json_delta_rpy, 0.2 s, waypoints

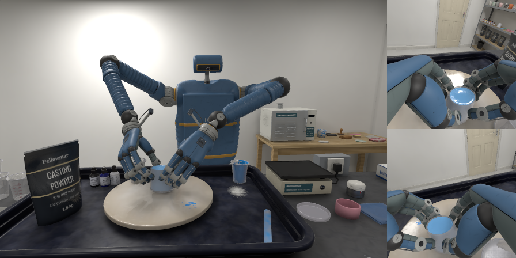R 739 -292 122, 18 62 -77, 93 -35 -6, 49, tips 27 40 198, 37 118 200, 7 111 198, -22 108 194. L 756 -228 121, -15 -62 -77, -98 17 6, 52, tips 27 -38 198, 37 -118 200, 7 -113 199, -22 -111 194. Camera 1577 -138 452, -98 2 -18, 2 100 -1

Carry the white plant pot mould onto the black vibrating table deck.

{"right": {"position": {"x": 0.4, "y": -1.0, "z": 18.7}, "rotation": {"roll": 0.0, "pitch": 0.0, "yaw": 0.2}, "grip": 0.22, "thumb": {"thumb_x": 1.5, "thumb_y": 15.5, "thumb_z": -3.0}, "index": {"index_x": -0.1, "index_y": -13.7, "index_z": -2.3}, "middle": {"middle_x": 0.2, "middle_y": -1.7, "middle_z": -0.4}, "ring": {"ring_x": -0.1, "ring_y": 0.7, "ring_z": 0.1}}, "left": {"position": {"x": 1.1, "y": 1.8, "z": 19.4}, "rotation": {"roll": -0.5, "pitch": 0.2, "yaw": -0.1}, "grip": 0.25, "thumb": {"thumb_x": 1.0, "thumb_y": -16.4, "thumb_z": -3.0}, "index": {"index_x": -0.4, "index_y": 13.8, "index_z": -2.1}, "middle": {"middle_x": 0.0, "middle_y": 2.5, "middle_z": -0.3}, "ring": {"ring_x": -0.1, "ring_y": -0.4, "ring_z": 0.1}}}
